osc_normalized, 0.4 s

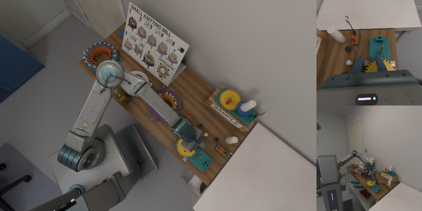R -197 -500 86, -57 -26 -78, -38 92 -2, 37. Base. Camera -108 -324 937, 24 -12 -96, -51 -86 -2

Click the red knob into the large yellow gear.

[-0.141, -0.245, 0.050, -0.038, 0.087, 0.427, 0.48, 0.000, 0.000, 0.000]
